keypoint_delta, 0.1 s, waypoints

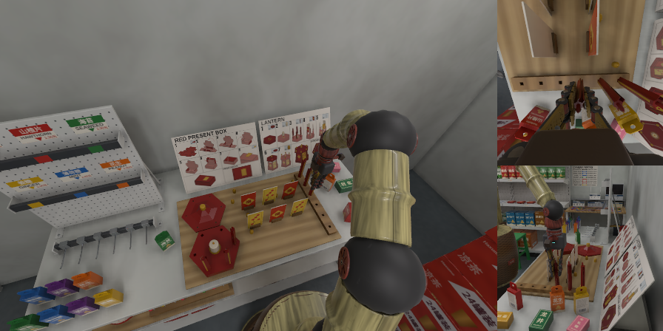R 313 823 609, 0 100 0, -31 0 95, 15. Camera 945, 0 75 66, 100 0 0

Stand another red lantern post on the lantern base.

R499499501498500507503500492
